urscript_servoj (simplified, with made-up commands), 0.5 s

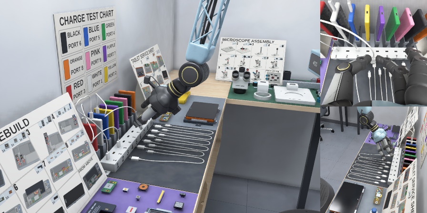R joints -13 50 -5 118 32 -32 82, 788 29 122, 66 -21 -72, -26 -96 4, 9, tips 0 -18 175, 30 95 176, 0 15 177, -30 95 176. Torso joints 597. Base. Camera 640 1053 574, 7 -93 -36, -100 -8 1
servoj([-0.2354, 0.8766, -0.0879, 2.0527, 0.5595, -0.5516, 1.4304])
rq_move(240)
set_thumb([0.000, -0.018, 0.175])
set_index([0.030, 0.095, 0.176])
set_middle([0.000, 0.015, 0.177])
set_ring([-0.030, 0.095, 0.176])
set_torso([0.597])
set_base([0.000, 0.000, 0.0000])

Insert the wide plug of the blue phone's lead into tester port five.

servoj([-0.1886, 1.0234, -0.0794, 2.0212, 0.4199, -0.9875, 1.5449])
rq_move(255)
set_thumb([0.000, 0.005, 0.164])
set_middle([0.000, -0.021, 0.157])
set_torso([0.598])
set_base([0.000, 0.000, -0.0003])
